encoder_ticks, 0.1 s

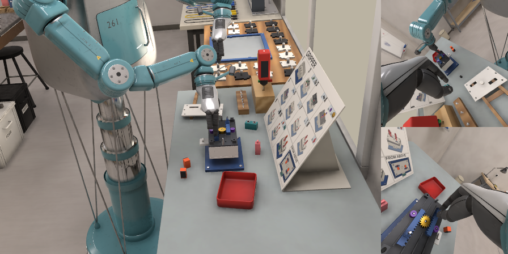R joints 44 -2 -66 72 1 -110 117, 467 -50 919, 7 -1 -100, 47 -88 4, 0, tips 15 38 125, 16 55 126, 7 45 65. L joints 1 58 -8 128 76 -69 -30, 326 250 1019, 0 0 -100, -42 91 0, 5, tips 15 -32 124, 15 -61 126, 7 -44 74. Torso joints 436. Base. Camera 1036 -1015 1599, -49 71 -51, 85 52 -9
2551,2021,1292,2864,2054,792,3382,0,15,38,125,16,55,126,7,45,65,2055,2713,1953,3503,2918,1266,1701,5,15,-32,124,15,-61,126,7,-44,74,436,0,0,2048

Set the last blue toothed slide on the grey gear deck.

2592,1994,1270,2788,2113,792,3367,0,17,45,123,17,48,124,7,45,65,2054,2712,1951,3503,2916,1266,1701,5,15,-32,124,15,-62,126,6,-43,73,437,0,0,2048
